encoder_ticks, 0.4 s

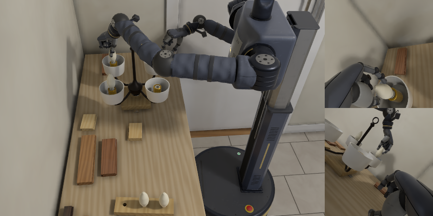R joints -29 24 35 131 79 -55 -41, 393 -324 962, 47 24 -85, 76 38 53, 32, tips 15 14 124, 15 79 126, 6 44 74, -10 40 66, -21 39 60. L joints 89 -4 -84 52 75 -59 16, 653 -147 1064, 0 0 -100, -74 67 0, 7, tips -3 -32 124, 32 -63 125, 6 -45 70, -10 -42 61, -22 -41 56. Torso joints 740. Base. Camera 390 1093 1894, 2 -72 -69, -100 -3 0
1717,2316,2447,3534,2942,1424,1584,32,15,14,124,15,79,126,6,44,74,-10,40,66,-21,39,60,3060,2000,1096,2645,2904,1380,2235,7,-3,-32,124,32,-63,125,6,-45,70,-10,-42,61,-22,-41,56,740,0,0,2048

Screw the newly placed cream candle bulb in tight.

1717,2316,2446,3534,2942,1424,1584,32,15,14,124,15,79,125,6,44,75,-10,40,66,-21,40,60,3060,2000,1096,2645,2904,1380,2235,16,15,-28,124,16,-67,125,6,-45,70,-10,-42,61,-21,-41,55,740,0,0,2048
